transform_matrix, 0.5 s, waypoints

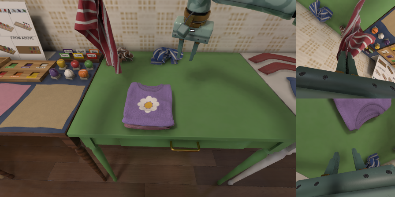R 660 -135 1003, 17 0 -99, 34 94 6, 34. L 724 179 1212, 57 -2 -82, -33 91 -25, 3. Base. Head 0 46. Camera 201 0 1253, 69 0 -72, 0 -100 0
right matrix: -0.926 0.337 0.170 0.660 0.342 0.940 -0.003 -0.135 -0.161 0.055 -0.985 1.003; gripper: 0.034
left matrix: -0.757 -0.327 0.566 0.724 -0.410 0.912 -0.020 0.179 -0.510 -0.247 -0.824 1.212; gripper: 0.003
base: 0.000 0.000 0.000
head: 0.002 0.802

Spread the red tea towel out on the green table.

right matrix: -0.925 0.337 0.176 0.660 0.342 0.940 -0.002 -0.134 -0.166 0.058 -0.984 1.003
left matrix: -0.675 -0.364 0.642 0.723 -0.492 0.870 -0.025 0.180 -0.550 -0.333 -0.766 1.280; gripper: 0.002
